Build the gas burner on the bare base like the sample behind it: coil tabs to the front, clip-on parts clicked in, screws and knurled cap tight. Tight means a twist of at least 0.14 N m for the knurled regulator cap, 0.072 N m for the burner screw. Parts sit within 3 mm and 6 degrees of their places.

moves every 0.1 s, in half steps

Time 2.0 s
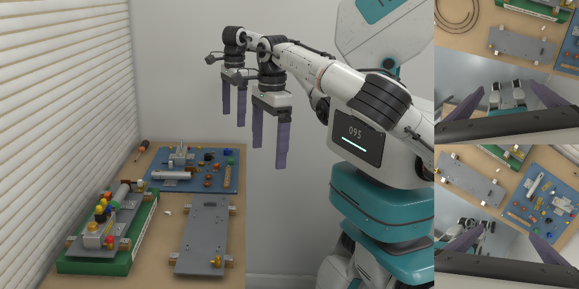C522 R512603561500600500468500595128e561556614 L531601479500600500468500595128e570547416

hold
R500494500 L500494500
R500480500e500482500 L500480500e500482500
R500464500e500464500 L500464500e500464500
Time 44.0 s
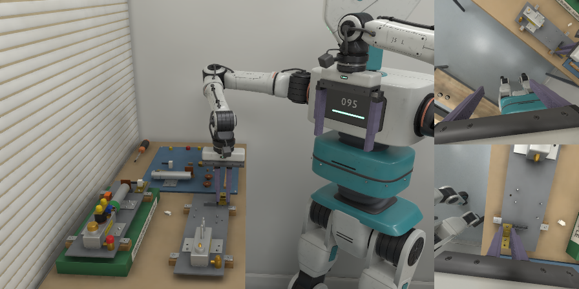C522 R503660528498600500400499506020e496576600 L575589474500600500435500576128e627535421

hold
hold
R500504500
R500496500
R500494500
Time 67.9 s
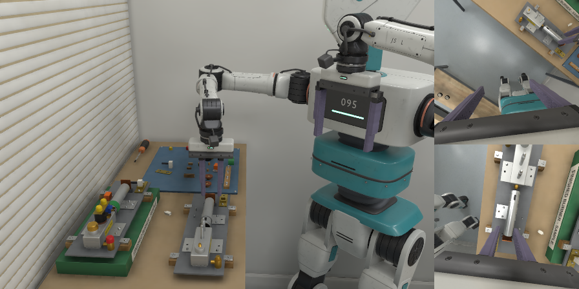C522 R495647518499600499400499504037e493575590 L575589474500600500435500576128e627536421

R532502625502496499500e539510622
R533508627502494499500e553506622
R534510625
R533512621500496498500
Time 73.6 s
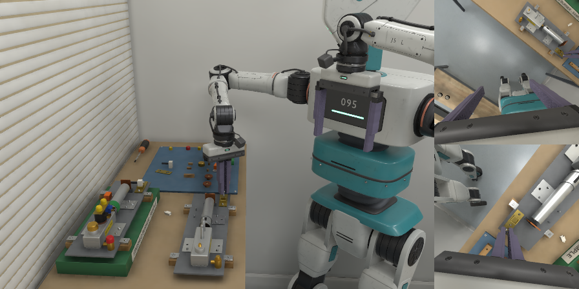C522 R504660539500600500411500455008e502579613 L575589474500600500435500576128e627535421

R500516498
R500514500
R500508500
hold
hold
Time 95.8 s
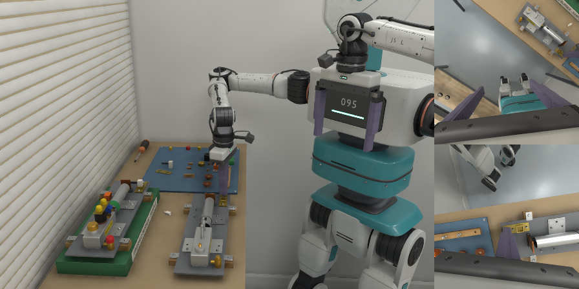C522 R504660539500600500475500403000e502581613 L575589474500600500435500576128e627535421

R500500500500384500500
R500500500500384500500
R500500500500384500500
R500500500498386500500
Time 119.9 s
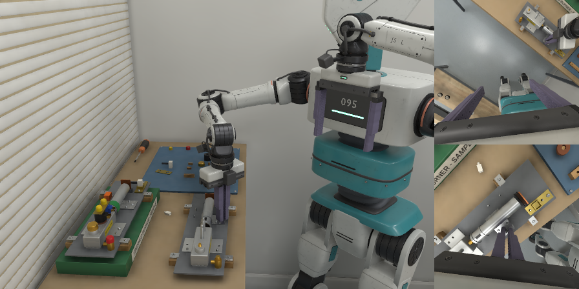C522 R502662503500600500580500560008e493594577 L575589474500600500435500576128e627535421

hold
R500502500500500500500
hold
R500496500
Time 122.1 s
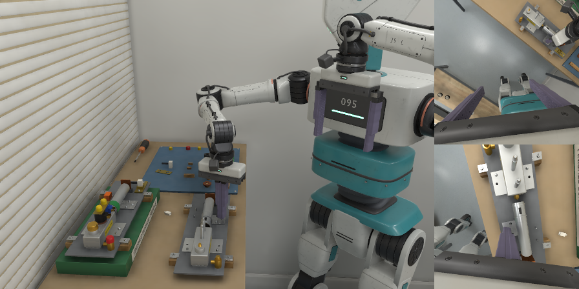C522 R502660503500600500404500530000e492590577 L575589474500600500435500576128e627535421

R500500500500384500500
R500500500500384500500
R500500500500384500500
R500500500500384500500e499488498
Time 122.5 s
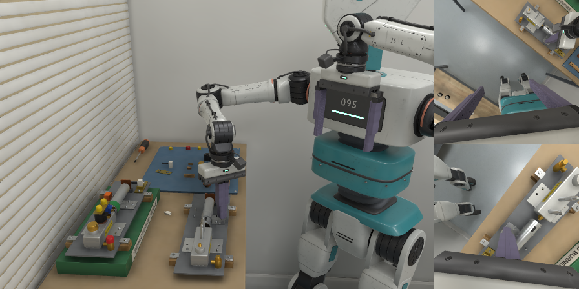C522 R502660503500600500416500446000e492589577 L575589474500600500435500576128e627535421

R500502500500384500500
R500500500500384500500
R500500500500386500500
R500500500500386500500
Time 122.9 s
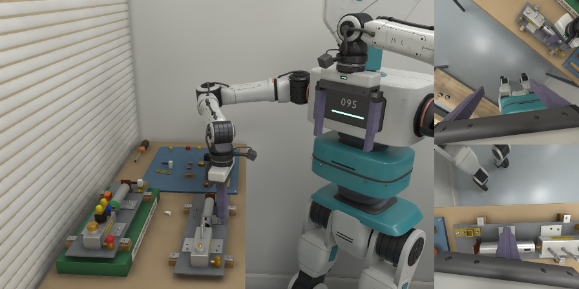C522 R502660503500600500486500401000e491587577 L575589474500600500435500576128e627535421

R500500500500384500500e499490498
R500500500500384500500
R500500500498384500500
R500500500498386500500
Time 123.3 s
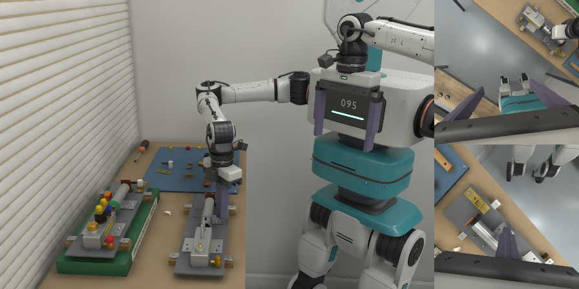C522 R502660503500600500567500425000e491586577 L575589474500600500435500576128e627536421

R500500500500396500500
R500502500500412500500e499490494
R500510500500450500500
R500516500500494500500
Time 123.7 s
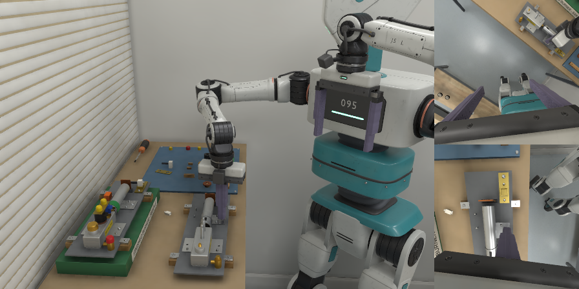C522 R502661503500600500597500477000e491585577 L575589474500600500435500576128e627536421

R500516500500540500500
R500516500500576500500
R500516500500600498500
R500516500500614498500
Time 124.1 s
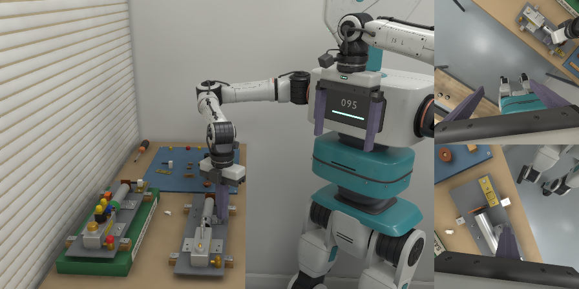C522 R502661503500600500576500436000e491586577 L575589474500600500435500576128e627536421

R500516500500618500500
R500516500500618500500e501508502
R500516500500618500500e501508502
R500516500500618498500e501510502
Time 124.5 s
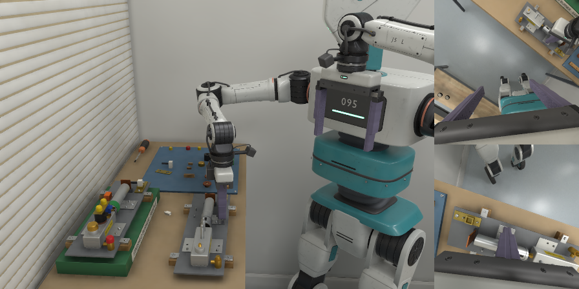C522 R502661503500600500501500400000e492587577 L575589474500600500435500576128e627535421

R500516500500618498500e501514502
R500516498500620500500e501514502
R500516498500618500500e501514502
R500516498500618500500e501514502
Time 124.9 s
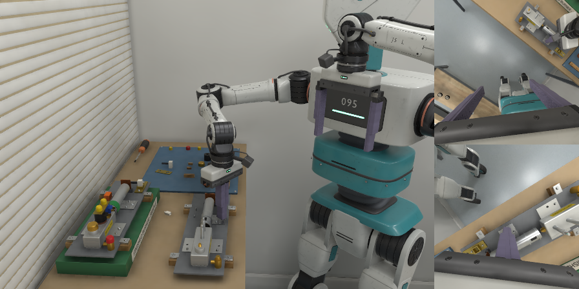C522 R502661503500600500424500435000e492589577 L575589474500600500435500576128e627535421

R500516498500618500500e501514502
R500516498500618500500e501512502
R500516498499618498500e502512500
R500516498499618498500e502512500
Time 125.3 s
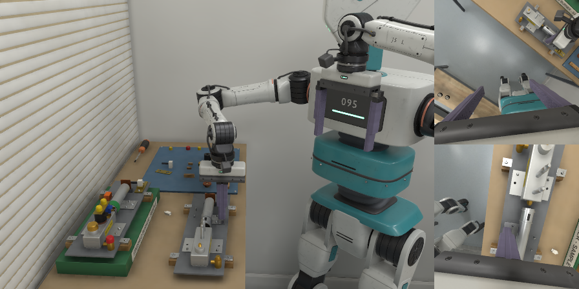C522 R502661503499600500401499515000e492590577 L575589474500600500435500576128e627536421

R500516498500620500500
R500516498500620500500
R500516498498618500500
R500516500499618498500
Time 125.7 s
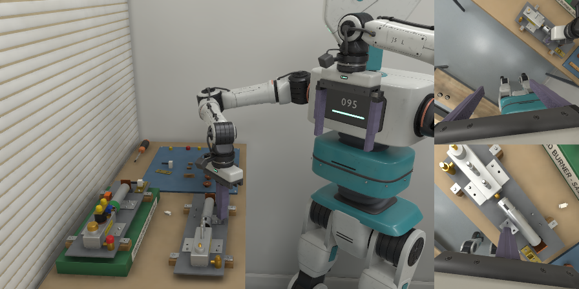C522 R502661503499600500448499585000e492593577 L575589474500600500435500576128e627536421

R500516500499618498500e502508500
R500516500500618500500
R500516500500618500500
R500516500500616500500
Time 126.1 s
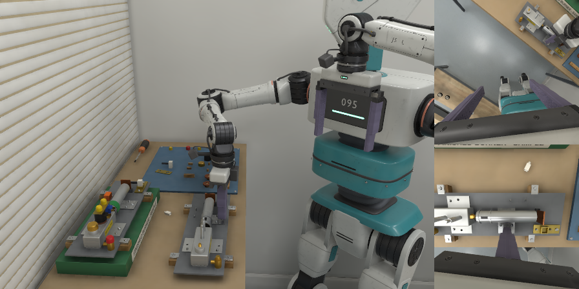C522 R502661503499600500531500595000e493594577 L575589474500600500435500576128e627536421

R500516500500608498500
R500516500499592498500
R500516500498556500500
R500516500500522500500
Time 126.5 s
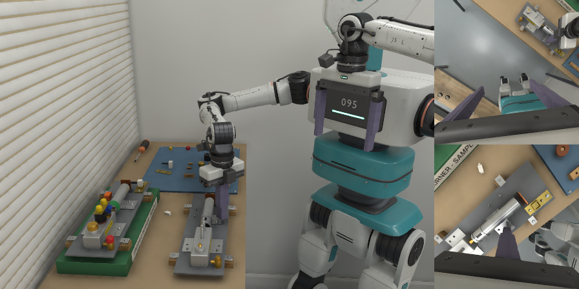C522 R502661503500600500581500559000e493596577 L575589474500600500435500576128e627536421

hold
hold
R500506500e500496502
R500496500500496500500e498488501
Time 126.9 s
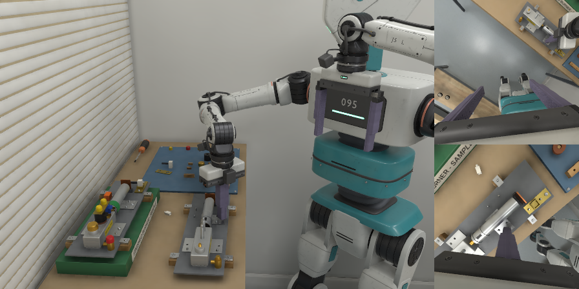C522 R502661503500600500582500557000e493596577 L575589474500600500435500576128e627535421

R500494500500464500500
R500496500500428500500
R500500500500402500500
R498500500500390500500
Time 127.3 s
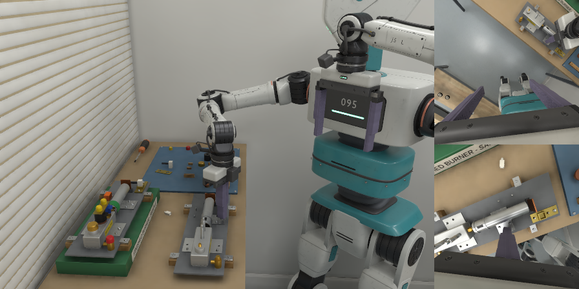C522 R502660503500600500547500588000e493595577 L575589474500600500435500576128e627535421

R500500500500384500500
R500500500500384500500e498488500
R500500500500384500500
R500500500500384500500
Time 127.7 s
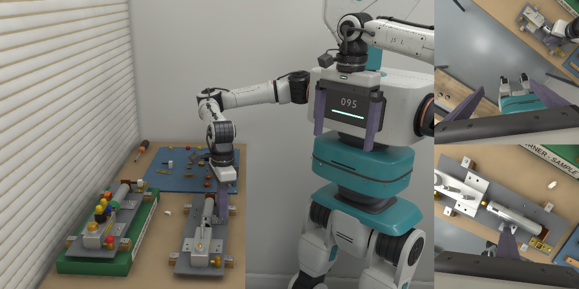C522 R502660503500600500464500593000e492593577 L575589474500600500435500576128e627535421

R500502500502384500500
R500502500502382500500e498490500
R500500500500382500500
R500500500500384500500
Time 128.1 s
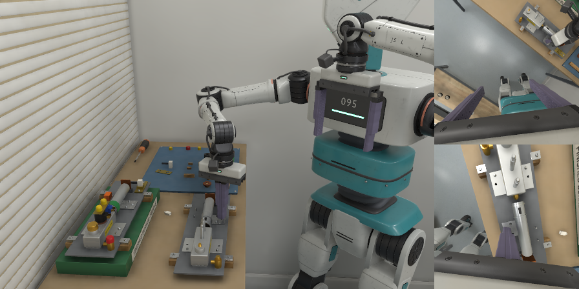C522 R502660503500600500405500532000e492591577 L575589474500600500435500576128e627535421

R500500500500384500500
R500500500500384500500e498488501
R500500500500384500500
R500500500500384500500
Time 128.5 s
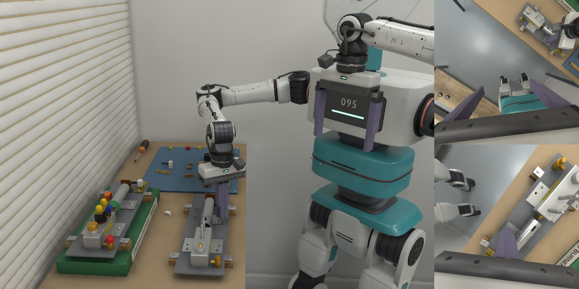C522 R502660503500600500415500448000e492589577 L575589474500600500435500576128e627535421

R500500500500384500500
R500502500500382500500
R500502500500382500500e499488498
R500500500500384500500
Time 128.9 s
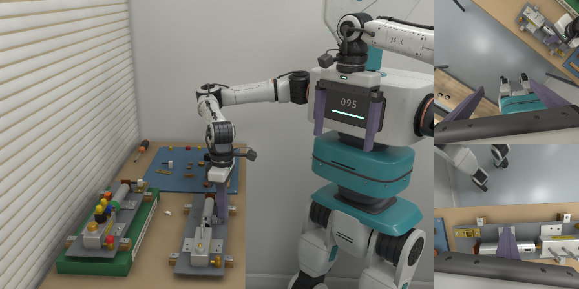C522 R502660503500600500485500401000e492588577 L575589474500600500435500576128e627535421

R500500500500384500500
R500500500500384500500
R500500500500384500500
R500500500498384500500
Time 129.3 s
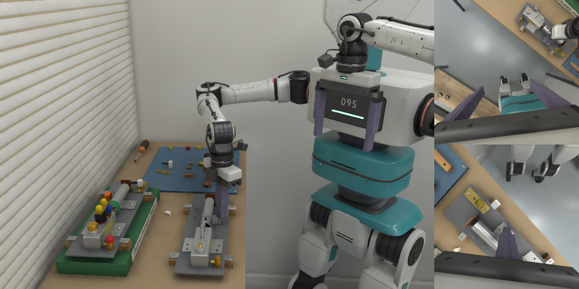C522 R502660503500600500566500425000e491587577 L575589474500600500435500576128e627535421

R500500500498394500500e499492504
R500502500500412500500
R500510500500450500500
R500518500500494500500
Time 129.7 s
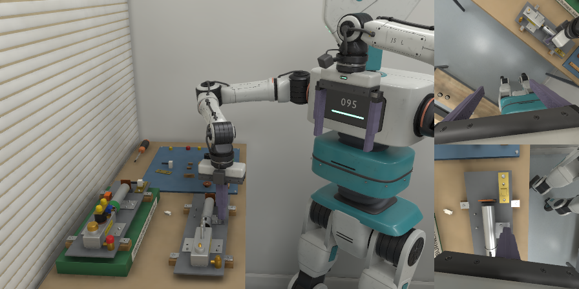C522 R502661503500600500597500477000e491586577 L575589474500600500435500576128e627536421

R500516500500540500500
R500516500500576500500
R500516500500600498500e500506498
R500516500500612498500
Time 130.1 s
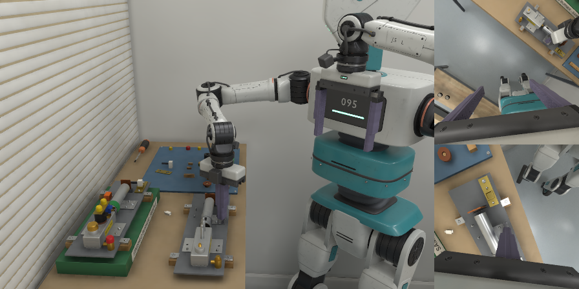C522 R502661503500600500576500435000e491587577 L575589474500600500435500576128e627536421

R500516500500618500500
R500516500500620500500
R500516500500618498500
R500516500500618498500e502510500
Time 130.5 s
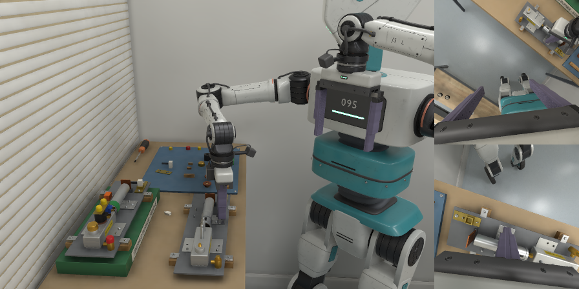C522 R502661503500600500501500400000e492589577 L575589474500600500435500576128e627536421

R502516500500618500500e502510500
R502516500500618500500e502512500
R502516500500618498500e501512502
R500516498500618498500e502514500
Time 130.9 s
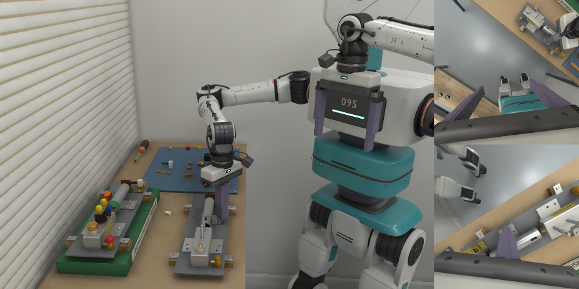C522 R502661503500600500424500435000e492590577 L575589474500600500435500576128e627535421

R500516498500618500500e502514500
R500516498500618500500e502514500
R500516498500618500500e502514500
R500516498499620498500e502512499
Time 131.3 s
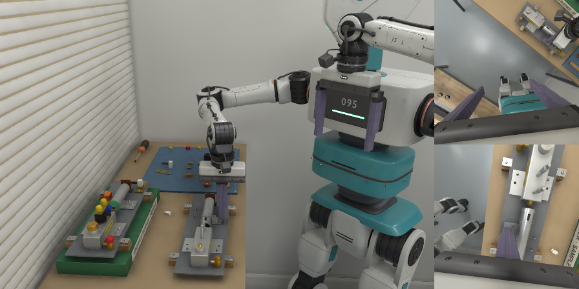C522 R502661503499600500401499515000e492592577 L575589474500600500435500576128e627536421

R500516498498620500500
R500516498498618500500
R500516498500618500500
R500516498500618498500
